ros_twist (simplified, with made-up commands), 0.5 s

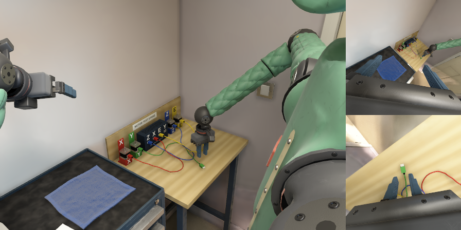R 463 -650 81, 0 1 -100, 57 82 0, 29. L 697 -34 609, 23 -79 -57, -93 -35 11, 110. Base. Camera 174 443 887, 33 -82 -47, -93 -37 -1

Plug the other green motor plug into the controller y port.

right_twist: {linear: {x: 0.000, y: 0.001, z: -0.054}, angular: {x: -0.01, y: 0.00, z: -0.02}}
right_gripper: {position: 0.029}
left_twist: {linear: {x: 0.000, y: 0.000, z: 0.000}, angular: {x: 0.00, y: 0.00, z: 0.00}}
left_gripper: {position: 0.110}
cmd_vel: {linear: {x: 0.000, y: 0.000}, angular: {z: 0.000}}
